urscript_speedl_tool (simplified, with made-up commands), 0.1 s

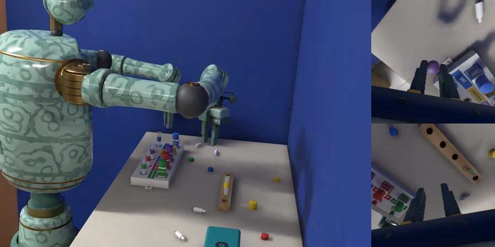R 107 557 1531, -1 100 1, 73 1 -68, 28. L -38 643 1941, 1 100 1, 45 0 -89, 21. Base. Camera 731, 2 31 95, 100 -5 0

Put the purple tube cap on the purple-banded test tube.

right: speedl(in_tool([0.000, 0.000, 0.000, 0.00, 0.00, 0.00]), a=5)
right: rq_move(190)
left: speedl(in_tool([-0.162, 0.213, -0.095, 0.00, 0.00, 0.00]), a=5)
left: rq_move(255)
set_base([0.000, 0.000, 0.00])
